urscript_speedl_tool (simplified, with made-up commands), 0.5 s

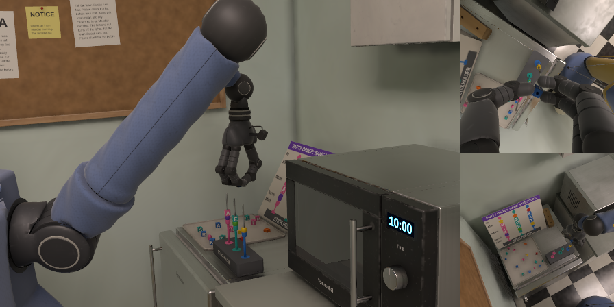R 13 354 1445, -2 100 -4, -66 -4 -75, 7, tips 0 -17 159, 15 9 159, -15 16 161. Base. Camera 597, -1 18 98, 100 5 0

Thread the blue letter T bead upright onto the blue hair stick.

speedl(in_tool([0.026, 0.012, 0.036, -0.01, -0.01, 0.07]), a=5)
rq_move(255)
set_thumb([0.000, 0.000, 0.000])
set_index([0.000, 0.000, 0.000])
set_middle([0.000, 0.000, 0.000])
set_base([0.000, 0.000, 0.000])
